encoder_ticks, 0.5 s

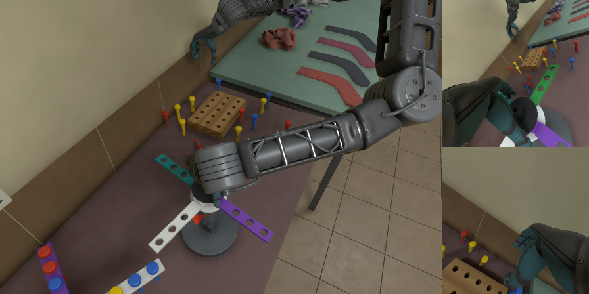R joints -30 12 -28 135 -41 -97 78, 282 -209 248, 0 0 -100, 57 -82 0, 60, tips 15 9 124, 21 84 125, 4 84 125, -12 85 122. L joints 31 45 -35 74 90 -82 -88, 509 324 245, 0 0 -100, 7 100 0, 94, tips 15 8 124, 24 -102 126, 6 -101 125, -10 -40 66. Torso joints 572. Base. Camera 661 676 797, -31 -60 -74, -90 45 2
1711,2190,1734,3582,1586,944,2931,60,15,9,124,21,84,125,4,84,125,-12,85,122,2399,2563,1655,2888,3070,1119,1051,94,15,8,124,24,-102,126,6,-101,125,-10,-40,66,572,0,0,2048

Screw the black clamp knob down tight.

1711,2190,1734,3582,1586,944,2930,60,15,9,124,21,84,125,4,85,125,-13,85,122,2397,2553,1651,2868,3065,1127,1035,93,15,7,125,24,-101,126,6,-100,125,-10,-41,66,572,0,0,2048
